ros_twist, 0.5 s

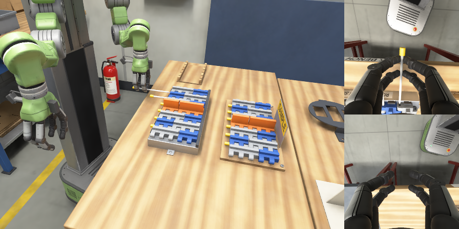R 343 -474 972, 0 0 -100, -25 97 0, 31, tips 19 -24 147, 18 24 147, -18 23 147, -18 -24 146. L 317 16 896, 0 0 -100, -28 96 0, 1, tips 18 9 147, 18 -8 147, -18 -9 147, -18 8 146. Base. Camera 877 -775 1434, -37 73 -58, 88 47 3

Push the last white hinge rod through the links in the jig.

right_twist: {linear: {x: 0.000, y: 0.000, z: 0.000}, angular: {x: 0.00, y: 0.00, z: 0.00}}
right_gripper: {position: 0.031}
right_thumb: {thumb_x: 0.000, thumb_y: 0.000, thumb_z: 0.000}
right_index: {index_x: 0.000, index_y: 0.000, index_z: 0.000}
right_middle: {middle_x: 0.000, middle_y: 0.000, middle_z: 0.000}
right_ring: {ring_x: 0.000, ring_y: 0.000, ring_z: 0.000}
left_twist: {linear: {x: 0.037, y: 0.009, z: -0.001}, angular: {x: 0.00, y: 0.01, z: 0.00}}
left_gripper: {position: 0.000}
left_thumb: {thumb_x: 0.000, thumb_y: 0.000, thumb_z: 0.000}
left_index: {index_x: 0.000, index_y: 0.000, index_z: 0.000}
left_middle: {middle_x: 0.000, middle_y: 0.000, middle_z: 0.000}
left_ring: {ring_x: 0.000, ring_y: 0.000, ring_z: 0.000}
cmd_vel: {linear: {x: 0.000, y: 0.000}, angular: {z: 0.000}}
